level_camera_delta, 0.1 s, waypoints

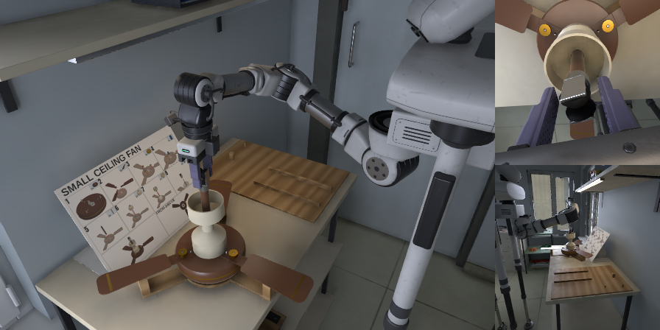R -120 521 741, 0 100 0, 39 0 92, 42. Base. Camera 1624, -1 55 84, 100 2 0

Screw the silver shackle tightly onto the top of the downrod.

R500500501500401500500 B500500500
